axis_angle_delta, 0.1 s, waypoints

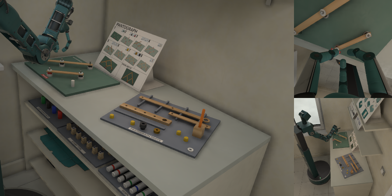R 545 -5 939, 2 2 -100, -65 -76 -2, 26, tips 0 -22 153, 19 11 152, -18 10 153. Base. Camera -748 -718 1393, 89 16 -43, 23 -97 12

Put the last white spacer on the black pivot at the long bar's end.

position: 1.9 -5.3 2.2; rotation: -0.02 0.02 -1.00 16.0; thumb: 0.0 0.1 0.0; index: -0.1 0.0 0.0
base: 0.0 0.0 0.0
